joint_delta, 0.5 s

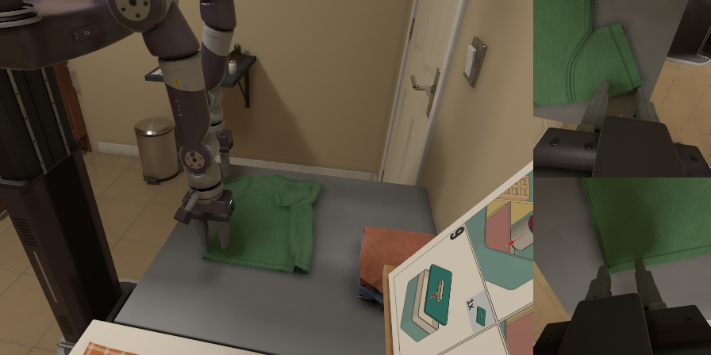R joints -6 69 61 44 2 3 -86, 387 -156 848, 6 1 -100, 100 -1 6, 35. L joints -15 76 41 78 1 -20 -76, 310 123 847, 7 -1 -100, -100 1 -7, 37. Torso joints 984. Base. Camera 618 -762 1424, -16 83 -54, 98 19 1

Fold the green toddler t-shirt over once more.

R499530485465459556542500 L501520479481481564517500 T498 B500500500
